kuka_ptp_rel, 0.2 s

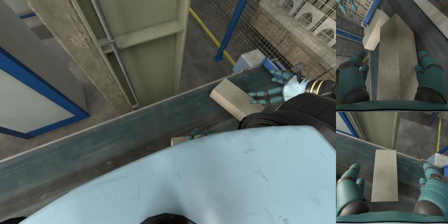R joints -35 8 74 127 81 -92 30, 246 -485 510, 69 20 -69, 34 -94 7, 112, tips 18 -72 127, 19 72 128, -19 72 128, -19 -72 128. L joints 6 20 -92 122 -20 -50 65, 146 -177 423, 29 -79 -54, -69 22 -69, 109, tips 19 63 131, 19 -62 131, -19 -63 131, -19 62 131. Torso joints 804. Base. Head -23 66. Camera 105 -25 961, 38 -16 -91, -39 -92 0

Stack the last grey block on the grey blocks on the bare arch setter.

R: PTP_REL {A1 0.03, A2 0.06, A3 -0.06, A4 -0.05, A5 -0.05, A6 0.02, A7 0.03}
L: PTP_REL {A1 3.48, A2 -2.54, A3 4.37, A4 0.28, A5 20.01, A6 -6.62, A7 -0.86}
L: GRIP(99.1)
L: SET_thumb({thumb_x 0.0, thumb_y -5.0, thumb_z 0.0})
L: SET_index({index_x 0.0, index_y 5.5, index_z -0.4})
L: SET_middle({middle_x 0.0, middle_y 5.1, middle_z 0.1})
L: SET_ring({ring_x 0.0, ring_y -4.3, ring_z -0.2})
